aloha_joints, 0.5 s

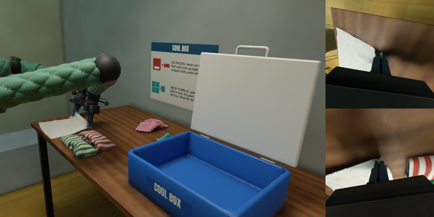R joints 109 35 -119 106 -68 73 71, 710 -111 29, -20 3 -98, -15 -99 0, 3. L joints 98 32 -107 93 116 -93 -42, 744 117 29, -44 6 -90, 89 -14 -44, 3. Torso joints 532. Camera -76 -1317 525, 74 61 -27, 64 -77 3
[1.708, 0.565, -1.873, 1.627, 2.020, -1.629, -0.726, 0.02, 1.898, 0.613, -2.074, 1.856, -1.195, 1.267, 1.232, 0.03, 0.532]

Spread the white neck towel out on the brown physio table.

[1.688, 0.493, -1.867, 1.462, 2.016, -1.664, -0.810, 0.01, 1.864, 0.582, -2.058, 1.718, -1.181, 1.300, 1.140, 0.00, 0.533]
